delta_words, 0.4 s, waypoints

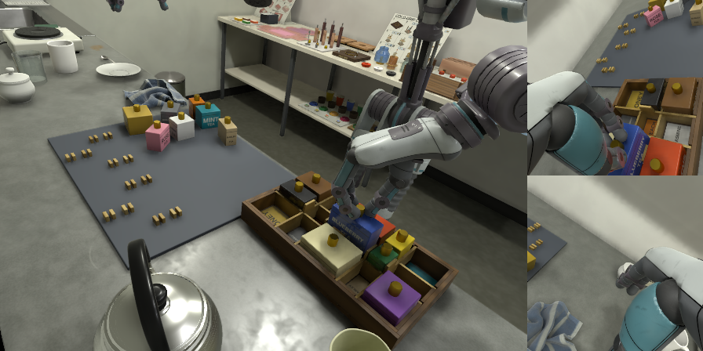R -342 177 1085, 0 100 0, -76 0 -64, 119, tips 21 -14 152, 30 130 154, 6 130 155. L 193 327 416, -3 100 0, 99 3 -10, 7, tips 21 -43 153, 34 -70 154, 9 -71 154. Base. Camera 1339, 6 56 82, 99 -10 0

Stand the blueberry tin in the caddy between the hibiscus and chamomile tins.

R right 0t500500500 L down 30 close 7t501492498i499504499m500504499 B500500500
